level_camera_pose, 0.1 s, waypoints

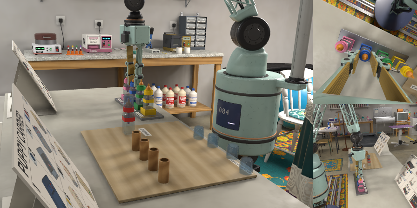R -90 296 1478, 1 100 0, 63 0 -78, 36. Base. Camera 418, 1 26 96, 100 -3 0
R477574619501600500563500422036 B500500500

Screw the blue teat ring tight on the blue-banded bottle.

R478574619501600500532500405034
